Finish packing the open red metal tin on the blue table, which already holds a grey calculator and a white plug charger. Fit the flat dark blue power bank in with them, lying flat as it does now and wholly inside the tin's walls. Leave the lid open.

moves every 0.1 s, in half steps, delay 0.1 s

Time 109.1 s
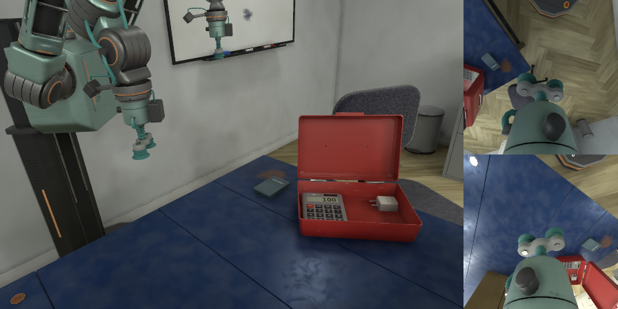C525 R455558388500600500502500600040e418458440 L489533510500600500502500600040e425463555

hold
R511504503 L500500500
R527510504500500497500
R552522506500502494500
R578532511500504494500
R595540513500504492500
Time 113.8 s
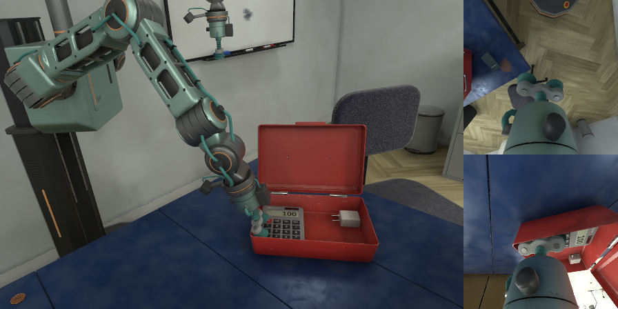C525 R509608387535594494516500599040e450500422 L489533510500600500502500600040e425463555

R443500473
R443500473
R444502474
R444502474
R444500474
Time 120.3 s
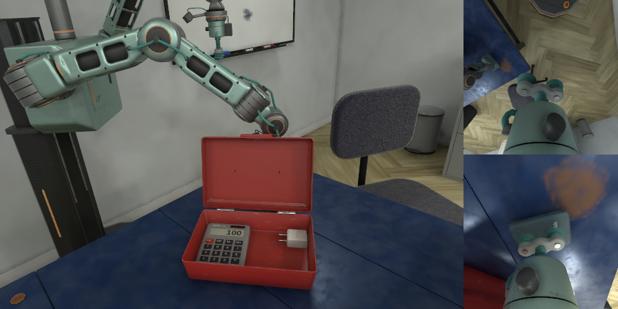C525 R523614442500600500572500570000e459514448 L488533510500600500502500600040e425463555

R500488500
R500464503
R504428507501504499500
R503400511501510499500
R504386510503514497500
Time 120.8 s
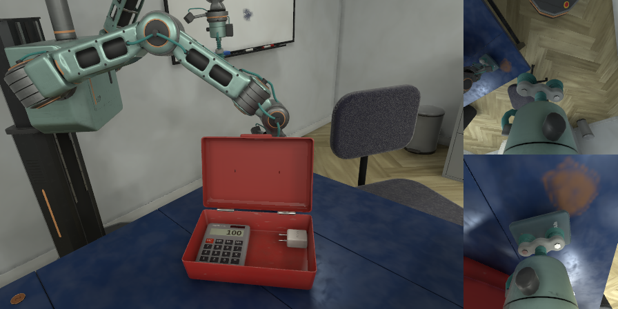C525 R523607442499600499572501569000e458508449 L489533510500600500502500600040e425463555

R504386507503514497500
R504388498501516499500
R503390489501520499500
R501390479501522499500
R499392469501522499500
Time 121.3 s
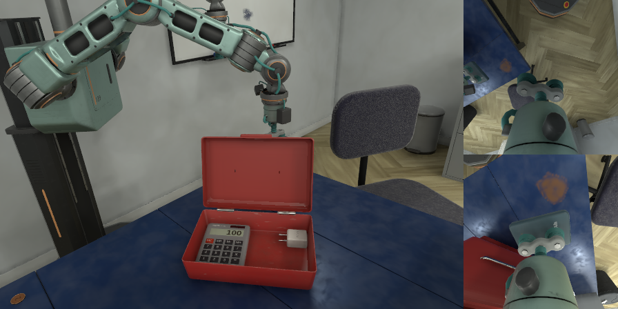C525 R524577443500600499582501558000e450491448 L489533510500600500502500600040e425463555

R496398455501522499500
R494408442501522499500
R491422425501524499500
R491436411503524497500
R488458400503524497500
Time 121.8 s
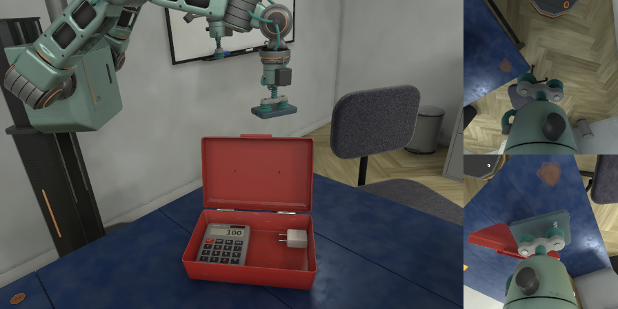C525 R523552430499600499592501540000e443481441 L489533510500600500502500600040e425463555

R486478393500524497500
R486500393500524497500
R485520394500524497500
R486538398500524497500
R488552403499522499500
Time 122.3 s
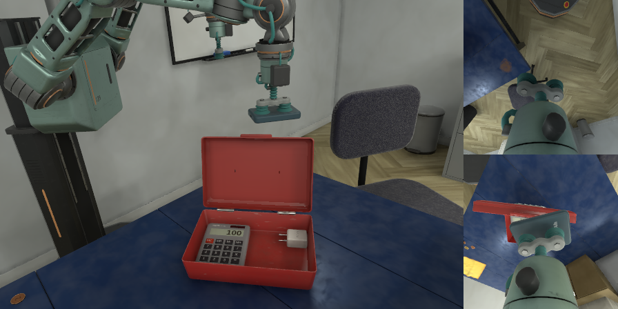C525 R519548402499600501598501518000e442483427 L489533510500600500502500600040e425463555

R489564410498522496500
R490574418498522496500
R490582427498520496500
R491588434500520497500
R494596442500518497500
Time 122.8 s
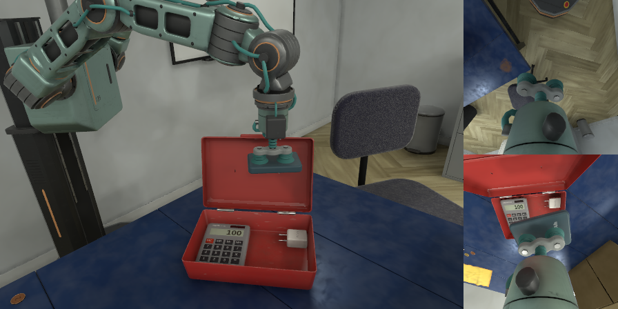C525 R516565379499600500600501498000e444495414 L489533510500600500502500600040e425463555

R496600452498516496500
R498596465498514496500
R501586476498510496500
R501564487
R500540494
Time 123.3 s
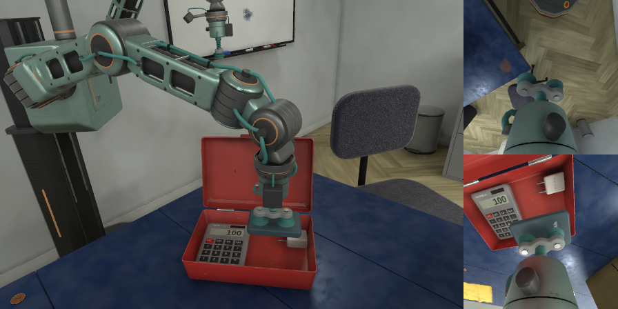C525 R515590368498600501599502484000e447514406 L489533510500600500502500600040e425463555

R501516499
R500504500
hold
R501500499498500496500
hold
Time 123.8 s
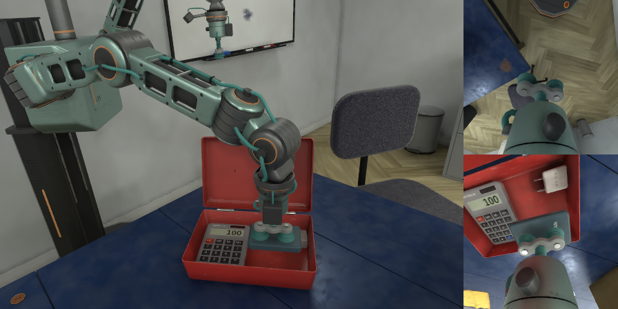C525 R515596367499600500599501484000e448517406 L489533510500600500502500600040e425463555

hold
R499510501500502494500
R499526501
R499546499
R499556499
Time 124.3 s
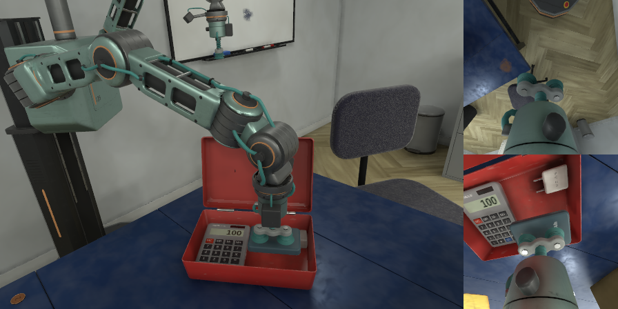C525 R515599367500600500599500483000e448518405 L489533510500600500502500600040e425463555

R501552499
R503542500
R501532501
R500522500
R501514499
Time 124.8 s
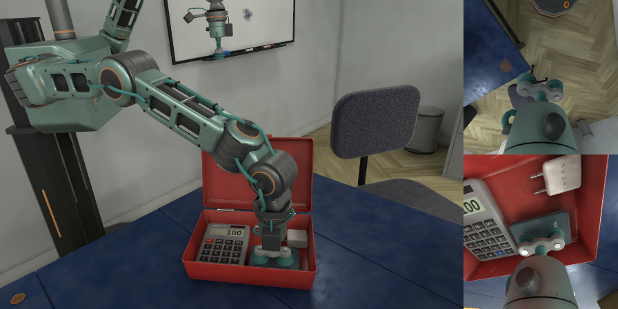C525 R515611367500600500599500483000e449527405 L489533510500600500502500600040e425463555

R501510499
hold
hold
hold
R501504499500500500530
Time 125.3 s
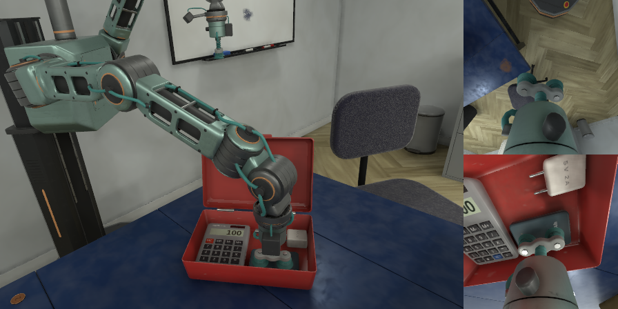C525 R515613367500600500599500483000e449529405 L489533510500600500502500600040e425463555

hold
hold
hold
R500500500
hold
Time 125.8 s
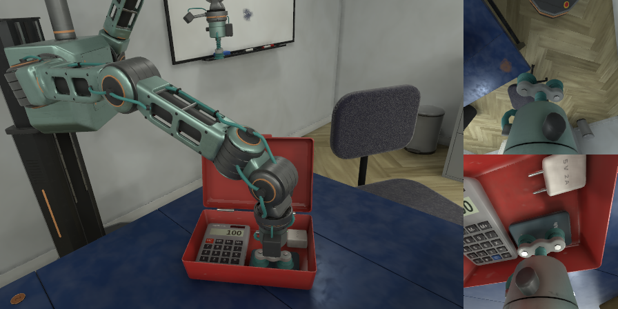C525 R515613367500600500599500483040e449530405 L489533509500600500502500600040e425463555

R499496501
R500492500
R500486500
R500474500
R500458500
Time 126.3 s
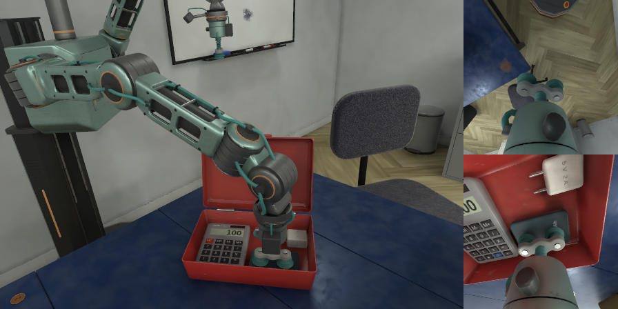C525 R515611367500600500599500483040e449528405 L489533509500600500502500600040e425463555

R498436496
R497420489
R497420480
R495432476
R497452477
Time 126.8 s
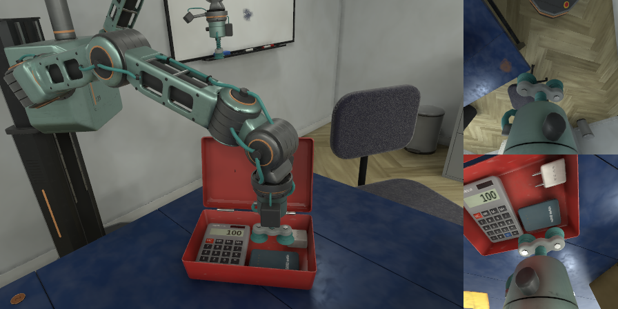C525 R514594364501600500599499483040e447517404 L489533510500600500502500600040e425463555

R497472483
R498488490
hold
hold
hold
R490500502500494500500
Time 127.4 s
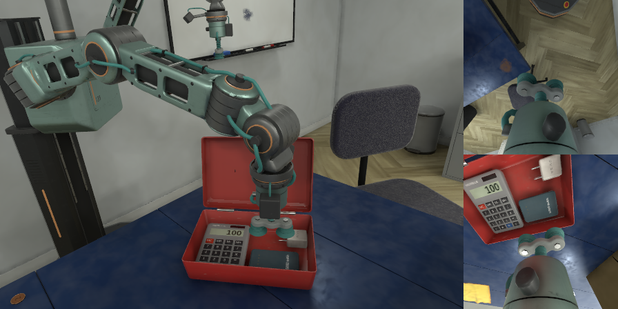C525 R514588361500600500599500483040e446515403 L489533510500600500502500600040e425463555

R478500506500486500500
R463500509500476500500
R456500511500468500500e488448510
R454500511500464500500e489450514
R455500510500464500500e489456512
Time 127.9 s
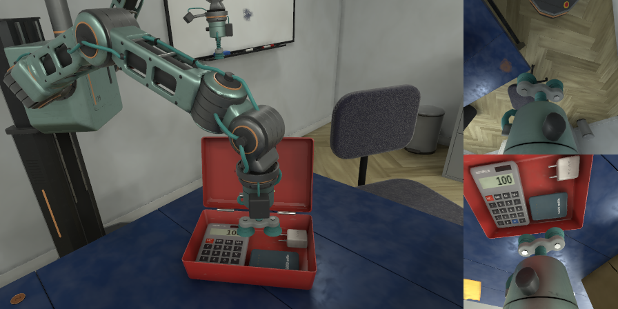C525 R507589362500600500600500500040e443506404 L489533510500600500502500600040e425463555

R459502508500462500500
R462502511500462500500
R463502509501462501500
R463502509501464501500
R465502508500464500500
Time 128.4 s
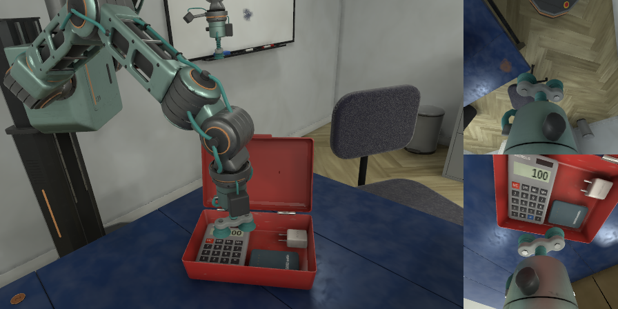C525 R496589365501600500594499534040e441496407 L489533510500600500502500600040e425463555

R465504508500462500500
R468502508500462500500
R468502508500464500500
R465504508501464501500
R465504508501462501500
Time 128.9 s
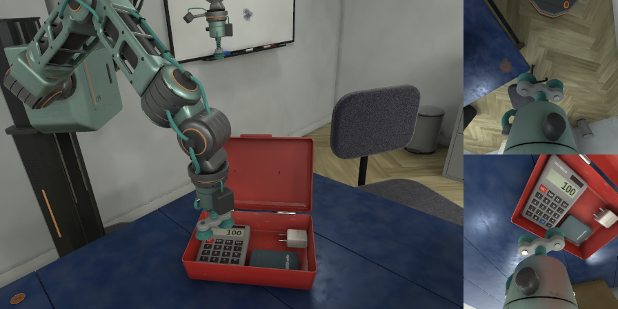C525 R487590367501600500578499563040e440491411 L489533510500600500502500600040e425463555

R465506508500462500500
R465506508499462501500
R463506509499464501500
R462508511500464500500
R461510509500462500500
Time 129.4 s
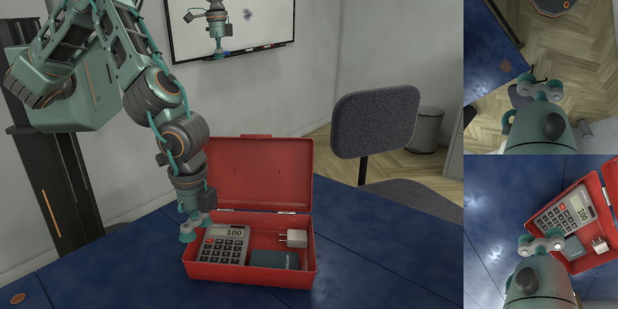C525 R478592369501600500551500586040e441488416 L489533510500600500502500600040e425463555

R458512510501462501500
R461516509501466501500
R465520508500470500500
R476522505500480500500e513514510
R489522503500490500500
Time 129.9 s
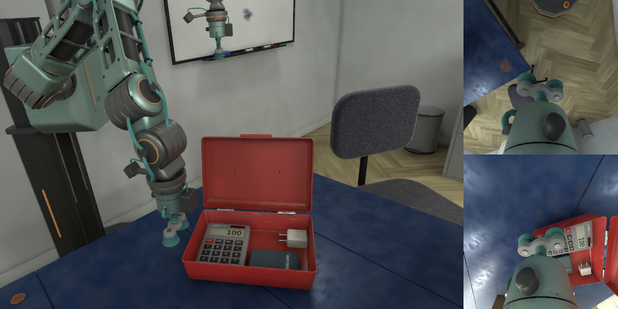C525 R468596371501600500521500598040e442488420 L489533510500600500502500600040e425463555

R499514501
R500504500
hold
hold
R500506500
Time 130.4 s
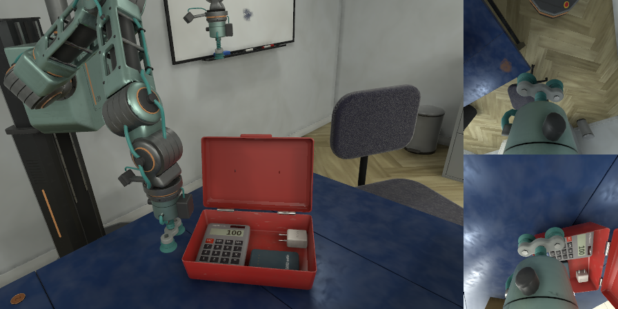C525 R466599372501600500517500599040e444490420 L489533510500600500502500600040e425463555

R500516500
R500526500
R500532500
R501534501
R503534500499498501500
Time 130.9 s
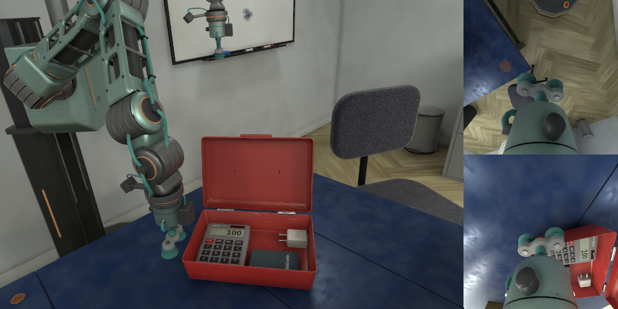C525 R466604372501600500517500599040e445493419 L489533510500600500502500600040e425463555

R507524498
R513514498
R518506504
R523500508
R537498516
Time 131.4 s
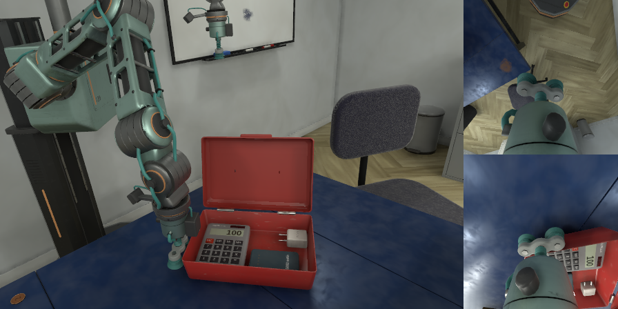C525 R469609371500600500516500599040e447498418 L489533510500600500502500600040e425463555

R551500521
R560500524
R560500527
R560498527 L500500500
R559498525
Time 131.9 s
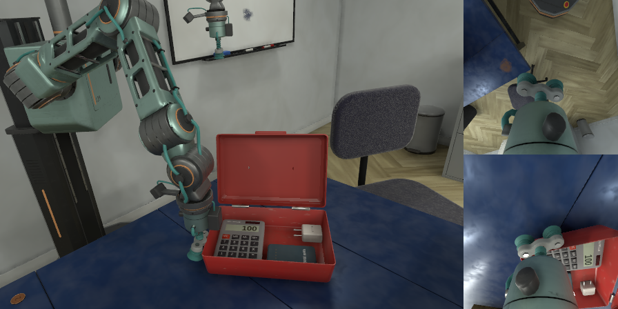C525 R480609376500600500517500599040e449501420 L489533510500600500502500600040e425463555

R559498525
R560500524
R561498525
R559498525
R560498527 L501500501
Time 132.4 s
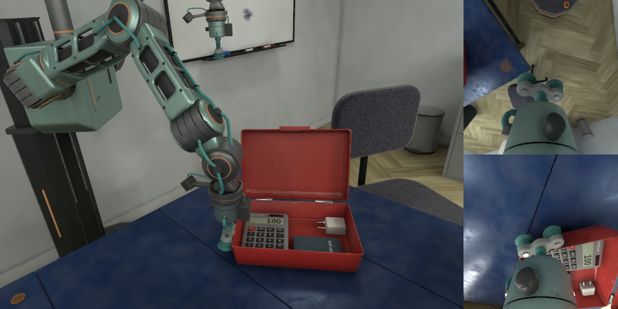C525 R495609382500600500517500599040e452505422 L489533509500600500502500600040e425463555

R560500527
R559500525
R559498525
R559498525
R559498525
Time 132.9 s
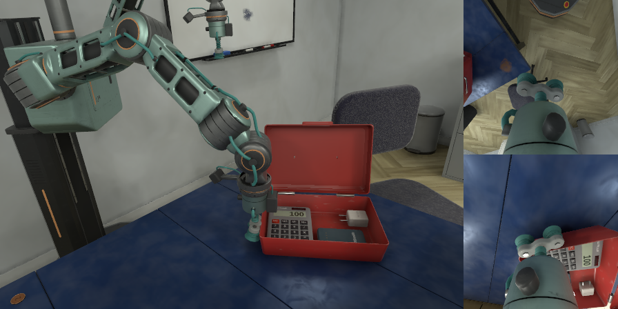C525 R509609388500600500517500599040e454511422 L489533509500600500502500600040e425463555

R560500524500498500500
R560500527
R559500525
R553500523
R539500517
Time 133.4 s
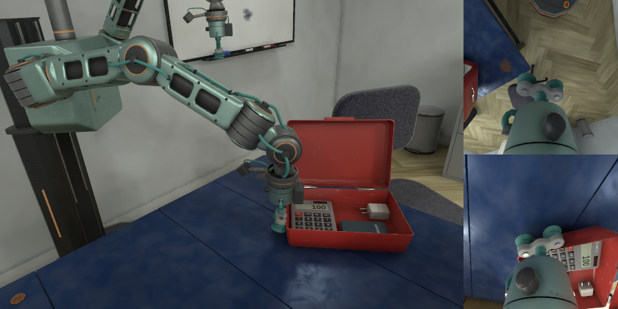C525 R524609395499600500516500599040e456523421 L489533509500600500502500600040e425463555

R524498512
R509494508
R497488506
R493474504
R493460502
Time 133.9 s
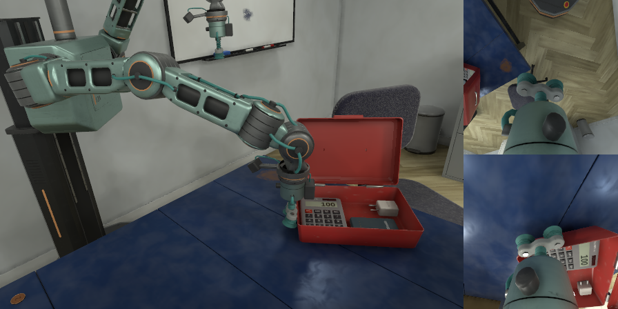C525 R528608397500600500516500599040e457528421 L489533509500600500502500600040e425463555

R494448500
R497446500
R499446499
R500448500
R500458500
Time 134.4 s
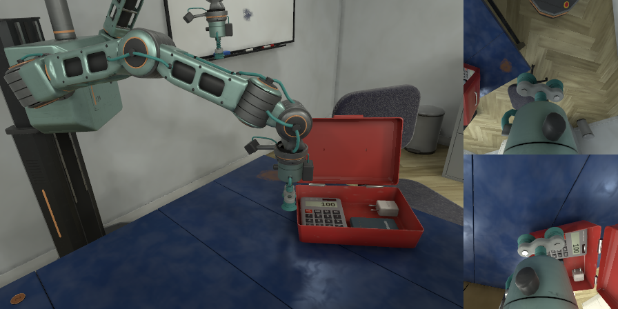C525 R527596397500600500516500599040e455517422 L489533509500600500502500600040e425463555

R500470500
R500484500
hold
hold
hold
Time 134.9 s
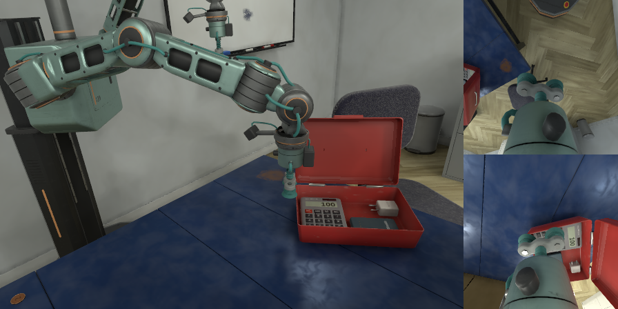C525 R527589397500600500516500599040e454513422 L489533509500600500502500600040e425463555

R483490500
R463478498
R438460496
R419448495
R412446494e464408535
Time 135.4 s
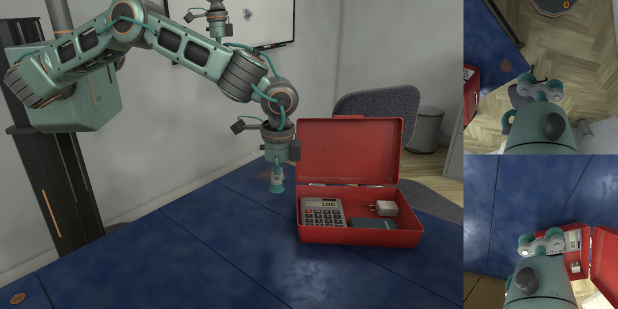C525 R518584397500600500516500599040e452502425 L489533509500600500502500600040e425463555

R419452495e467426532
R440466496e475448523
R465478497501500501500e483470512
R484490499
hold
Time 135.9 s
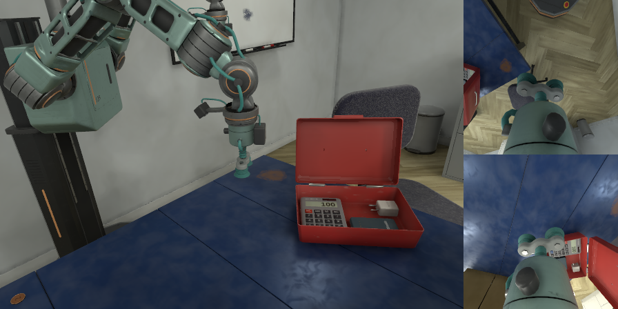C525 R502574395500600500516500599040e444484432 L489533510500600500502500600040e425463555

hold
hold
hold
hold
hold
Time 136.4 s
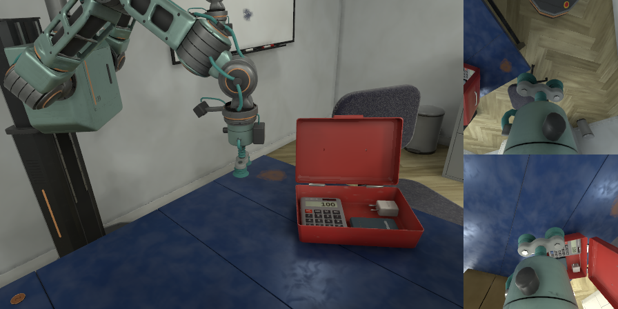C525 R502574395500600500516500599040e444484433 L489533510500600500502500600040e425463555

hold
hold
hold
